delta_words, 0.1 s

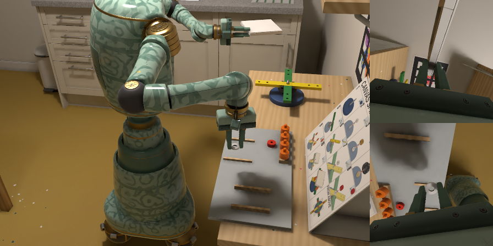R 122 764 964, 0 100 0, -100 0 -9, 26. L 250 695 1688, 100 3 -4, 3 -100 1, 15. Base. Camera 870, -3 57 82, 100 5 0

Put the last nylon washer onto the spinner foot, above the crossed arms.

R right 32 up 1 away 49 cw 1 close 10 L right 0 tipaway 0 close 8 B500500500
